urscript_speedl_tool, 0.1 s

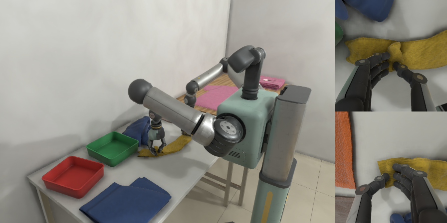R 132 743 1307, -2 100 -1, -42 -1 -91, 7, tips 0 -13 145, 23 12 147, 0 12 147, -23 11 146. L -62 741 1105, 0 100 0, 97 0 23, 7, tips 0 13 145, 23 -12 146, 0 -12 146, -23 -12 146. Base. Camera 764, 0 41 91, 100 0 0

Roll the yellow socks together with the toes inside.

speedl(in_tool([0.000, 0.000, 0.000, 0.00, 0.00, 0.00]), a=5) # right
rq_move(242) # right
set_thumb([0.000, 0.000, 0.000]) # right
set_index([0.000, 0.000, 0.000]) # right
set_middle([0.000, 0.000, 0.000]) # right
set_ring([0.000, 0.000, 0.000]) # right
speedl(in_tool([-0.003, -0.004, -0.003, 0.00, 0.00, 0.00]), a=5) # left
rq_move(246) # left
set_thumb([0.000, 0.000, 0.000]) # left
set_index([0.000, 0.000, 0.000]) # left
set_middle([0.000, 0.000, 0.000]) # left
set_ring([0.000, 0.000, 0.000]) # left
set_base([0.000, 0.000, 0.00])
